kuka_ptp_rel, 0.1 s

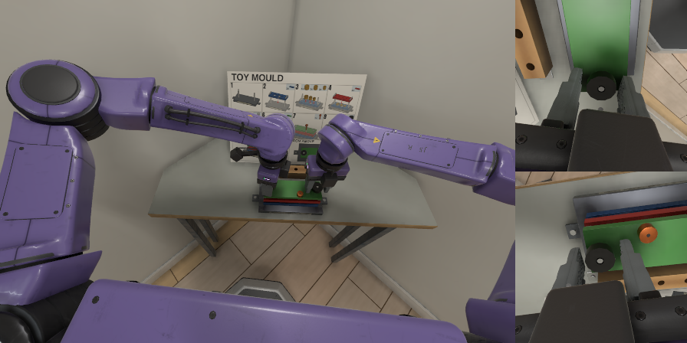R joints 98 46 78 117 62 99 33, 431 -133 909, 0 0 -100, -12 99 0, 43. L joints 113 17 65 105 -49 -81 2, 423 5 910, 0 0 -100, -98 18 0, 42. Torso joints 718. Base. Camera 121 7 1422, 56 6 -83, 11 -99 0

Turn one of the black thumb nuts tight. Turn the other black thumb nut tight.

R: PTP_REL {A1 0.10, A2 -0.28, A3 -0.13, A4 -0.10, A5 -0.06, A6 0.19, A7 -0.20}
R: GRIP(2.5)
L: PTP_REL {A1 -0.02, A2 0.06, A3 0.02, A4 0.04, A5 -0.03, A6 -0.02, A7 -0.10}
L: GRIP(2.5)
